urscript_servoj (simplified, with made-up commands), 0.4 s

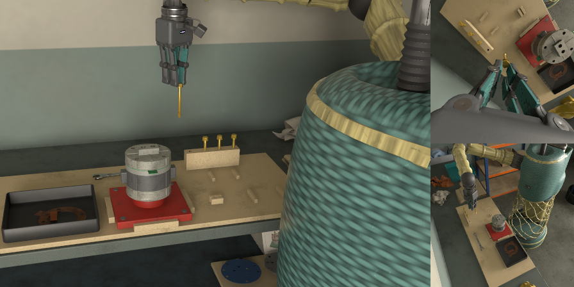R joints 119 41 75 99 112 91 -129, 737 -161 286, 1 0 -100, -7 100 0, 12. Torso joints 551. Base. Camera -247 658 642, 66 -65 -38, -69 -72 3
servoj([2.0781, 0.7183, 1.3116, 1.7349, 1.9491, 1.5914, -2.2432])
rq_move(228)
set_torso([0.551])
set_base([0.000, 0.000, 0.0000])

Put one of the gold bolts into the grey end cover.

servoj([2.0893, 0.6002, 1.3447, 1.7936, 1.9987, 1.5539, -2.1399])
rq_move(255)
set_base([0.000, 0.000, -0.0002])
